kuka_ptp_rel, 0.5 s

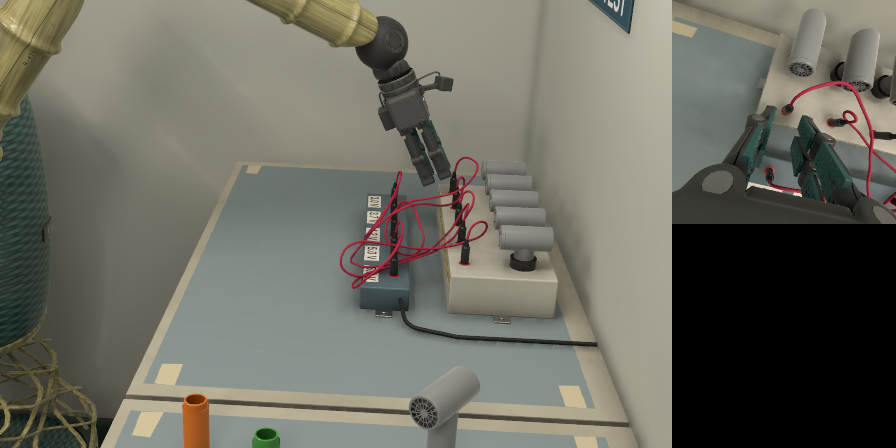R joints 150 0 18 88 -26 -41 36, 878 -70 104, 43 -3 -90, -10 -100 -2, 31. Torso joints 318. Camera 644 -1654 627, 4 93 -37, 100 -3 3

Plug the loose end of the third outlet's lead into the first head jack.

PTP_REL {A1 9.75, A2 1.20, A3 2.08, A4 7.18, A5 1.02, A6 -3.32, A7 1.33}
GRIP(71.0)
